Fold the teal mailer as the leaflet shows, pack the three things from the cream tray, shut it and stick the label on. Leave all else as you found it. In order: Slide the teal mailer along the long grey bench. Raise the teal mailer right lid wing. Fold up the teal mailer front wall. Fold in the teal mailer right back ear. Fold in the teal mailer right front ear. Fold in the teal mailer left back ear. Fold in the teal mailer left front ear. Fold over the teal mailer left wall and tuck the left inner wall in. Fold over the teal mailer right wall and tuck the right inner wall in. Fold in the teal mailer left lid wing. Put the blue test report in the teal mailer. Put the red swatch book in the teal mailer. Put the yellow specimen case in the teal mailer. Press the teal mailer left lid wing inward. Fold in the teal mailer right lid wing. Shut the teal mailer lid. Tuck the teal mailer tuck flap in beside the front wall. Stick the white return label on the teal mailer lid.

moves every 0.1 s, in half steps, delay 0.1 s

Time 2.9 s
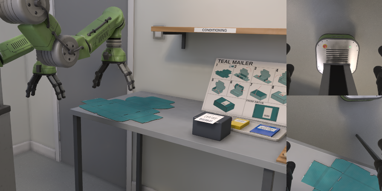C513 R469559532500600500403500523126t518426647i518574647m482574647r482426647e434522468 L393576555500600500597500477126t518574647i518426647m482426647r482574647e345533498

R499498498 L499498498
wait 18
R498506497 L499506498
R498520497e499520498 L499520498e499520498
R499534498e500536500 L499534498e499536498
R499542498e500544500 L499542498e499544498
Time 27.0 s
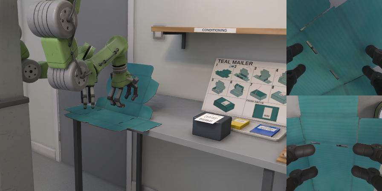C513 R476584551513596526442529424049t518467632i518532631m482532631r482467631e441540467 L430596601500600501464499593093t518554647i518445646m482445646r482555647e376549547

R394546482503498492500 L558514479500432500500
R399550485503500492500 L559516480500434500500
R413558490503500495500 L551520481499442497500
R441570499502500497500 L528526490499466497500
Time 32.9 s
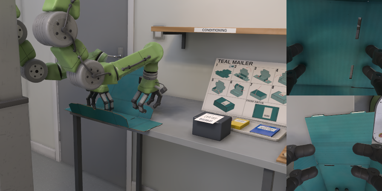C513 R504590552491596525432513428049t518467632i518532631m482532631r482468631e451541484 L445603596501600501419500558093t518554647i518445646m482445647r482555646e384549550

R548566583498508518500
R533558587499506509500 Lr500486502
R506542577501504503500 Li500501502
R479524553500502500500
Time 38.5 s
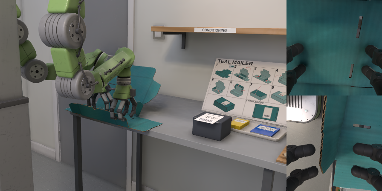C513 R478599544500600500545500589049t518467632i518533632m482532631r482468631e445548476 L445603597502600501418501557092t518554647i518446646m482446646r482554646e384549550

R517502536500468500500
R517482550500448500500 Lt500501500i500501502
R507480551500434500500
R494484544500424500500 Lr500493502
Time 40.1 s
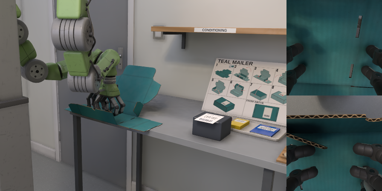C513 R459602569500600501419499559049t518468631i518533632m482531631r482468631e449547493 L445603597502600501418501557093t519555646i518446647m482446646r482553646e384549550

hold
R520496499m500501500 Li500499501
R548486496m500499500
R563482485500502500500m500499500 Lr500495502
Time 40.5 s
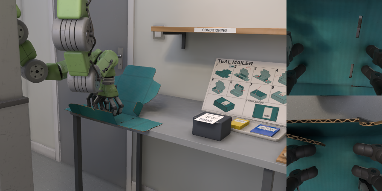C513 R460602569500600500420500559048t518469631i518533632m482533631r482468631e448547494 L446603597501600502418500557093t519555646i518446647m482446646r482553647e384549550

R561484471500506500500t500499500
R548486472500518500500
R532490478498532499500
R523494487498540499500 Li500498501r500496501
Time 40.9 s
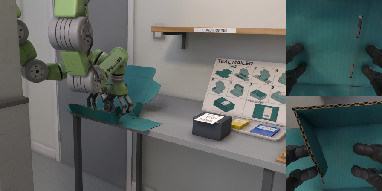C513 R471598564500600501425499566049t518468631i518533632m482532631r482468631e450546491 L446603597501600502418500557092t518555646i518446646m482446646r482554647e384549550

R521496490500540500500
R517498492499532502500
R513498495499522502500
R508500498498512499500
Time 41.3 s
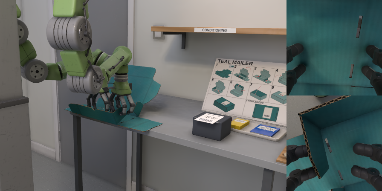C513 R474597561500600501443499582049t518468631i518533632m482532631r482468631e450547489 L446603597502600501418500557093t519555646i518446646m482446646r482554646e384549550

hold
hold
Lt500499500i500498502
hold
Li500497502
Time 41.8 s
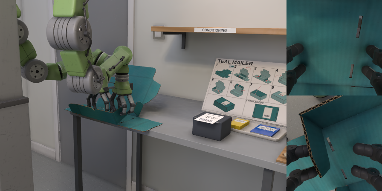C513 R475597561500600501446500584049t518468631i518533632m482532631r482468631e450547489 L446603597502600501418501557093t519555646i518446646m482446646r482554646e384549550

R500502500 Lr500497502
hold
Li500497501
hold
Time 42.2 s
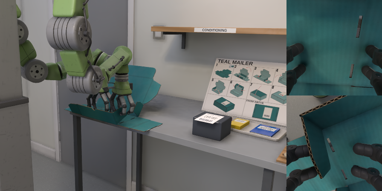C513 R475597560500600501446500584049t518468631i518533632m482532631r482468631e450547489 L446603597502600501418501557092t519554646i518446647m482446646r482554646e384549550

hold
R513500509500484500500t500497504i500504505m500504505r500496506 Lt500496500i500502500m500504500r500495501
R525498512500468500500t500493510i500509513m500510513r500490514 Lt500490500i500508500m500510500r500490500
R532498514500460500500t500489515i500507513m500508513r500493514 Lt500488497i500512497m500513496r500488496
R532498514500460500500i500507510m500508510r500493510 L490532493i500514496m500513493r500487495
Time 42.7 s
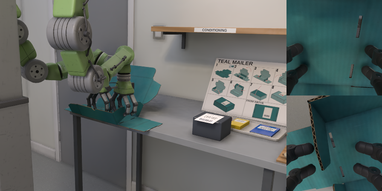C513 R478596562500600501435500576061t518463638i518540640m482539640r482460640e451546490 L446603597501600501418500557091t519553646i518446646m482449646r482553646e384549550

R524508518500468500500i500503504m500503504r500497504 L487520494t500488497i500515495m500514490r500485493
R516518523500476500500 L483500496499504502500t500487497i500519491m500507494r500490494
R505526521 L474478507498512499500t500486493i500512494m500505493r500494493
R500528514t500499499 L461458522499522497500t500491493i500507493m500504494r500495493
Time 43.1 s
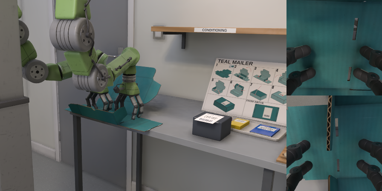C513 R483599566500600500420500560072t518457647i518544646m482544646r482456647e453546495 L444604597499600500420499559063t518541642i518462638m482464637r482537638e384549550

R496528507 L436460541501542498500t500496494i500504495m500503495r500496494
R497526501 L415474554500558500500t500498497
R497528498 L411486561501568498500t500498497
R498534496 L423490561502570497500t500497496
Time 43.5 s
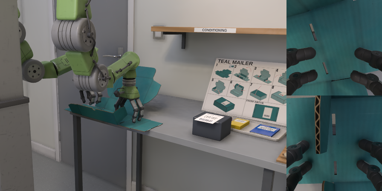C513 R482603568500600501420500560072t518456646i518544646m482544646r482455646e453546496 L430597606501600500443501582051t518535635i518468632m482468631r482532631e379549550

R499536494i500501501 L456500557503572488500t500492500i500512496m500512496r500488496
Rr500503501 L488510554503574481500t500501502i500500499m500499500r500501500
Rt500501501i500502502m500502501 L504514551504574476500t500499499i500501500m500501500r500499500
L507514551502572475500t500502498i500494502m500494502r500506502
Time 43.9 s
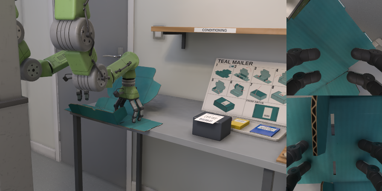C513 R482603568501600502420500560072t518455646i518543645m482543646r482453646e453546497 L422597617512599499491502600043t518531634i518473630m482472630r482528630e376548552

Rr500504502 L507514551502572475500
Rt500502501i500503502m500503501 L510514550504570476500t500501499
Rr500505502 L532522546502550482500r500501500
L555530537501526491500
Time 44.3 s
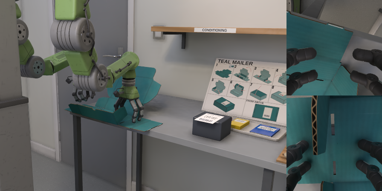C513 R482603568501600501420500560072t518455647i518543646m482543646r482454646e454546497 L424599626527596491540498592048t518532631i518468631m482468631r482532631e377547561

Ri500504502m500504501 L559526513
Rr500506501 L549516488501502498500
Ri500504503r500506502 L542510473
Rt500502500m500504501r500507501 L536504471500496500500
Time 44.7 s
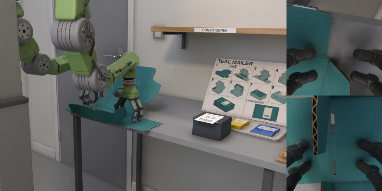C513 R482603568501600501420500560072t518455647i518543646m482543646r482454646e453546497 L434603627529595489546497589048t518532631i518468631m482468631r482532631e381544567

Ri500505502m500504501r500507501 L518488466497480505500
Ri500505502m500504501r500507502 L499472458493460510500
Rr500507502 L496468452494442516500
L505472453495432521500
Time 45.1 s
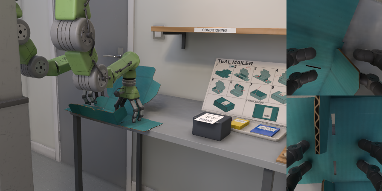C513 R482603568500600502420499560072t518456647i518544647m482544647r482455646e454546497 L436600619526596492528500596048t518532631i518468631m482468631r482533632e381546561

Ri500505502 L515480452499428523500
Rm500503500 L521488454502426523500
Rr500508502 L530496460504426519500r500498499
L535502466504424515500
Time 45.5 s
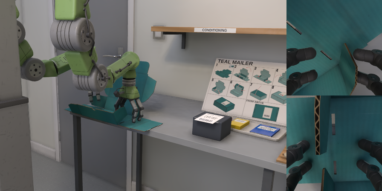C513 R482603568500600502420499560072t518456647i518544647m482544647r482455647e453546496 L438596609512599503477500597048t518532631i518468631m482468631r482534632e380548553

Ri500506502 L541508472500424507500r500497499
L545512473496424499500
Rr500508501 L550516469495436497500
Rm500501499 L553520464495452497500
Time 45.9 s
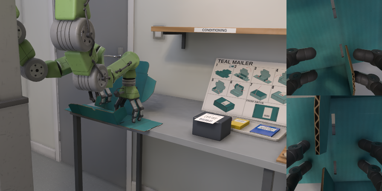C513 R482603568501600502420499560071t518457647i518544647m482546647r482455647e453546496 L446597602505600508431498572048t518532631i518468631m482468631r482533631e384548551

Rm500500499 L555520469497474498500r500497500
Rt500500499m500499499r500509501 L554518481
Rt500499500m500498500 L548518494
Ri500506501 L539516502
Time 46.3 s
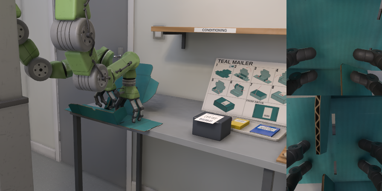C513 R482603568500600502420499560071t518457646i518544647m482546646r482455646e454546497 L457600596505600507420500560048t518532631i518468631m482468631r482532631e389547551

L523510506
Ri500506501 L506504506
L474494507
Rt500499500i500506502 L449484511r500501500
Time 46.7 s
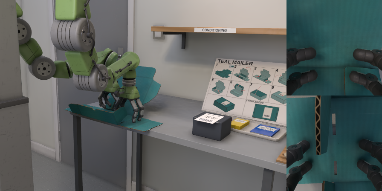C513 R483603568501600502420500560072t518456647i518544646m482545646r482455646e454546497 L460601597505600507420500560048t518532631i518468631m482468631r482530631e392546553

Rr500509502 L440482525500502500500
Rm500499500 L448484537502508501500
L462490535501520503500r500501500
Rt500499500 L476494525501530503500
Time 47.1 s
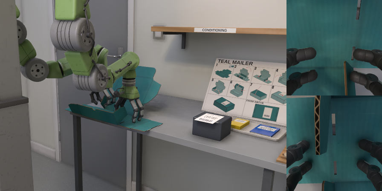C513 R482603568501600502420500560072t518456647i518544646m482544646r482455646e454546497 L448597601506600508422500563048t518532631i518468631m482468631r482531631e385548551

L488500514501524503500
Ri500507502r500510502 L498500506501510503500
hold
hold
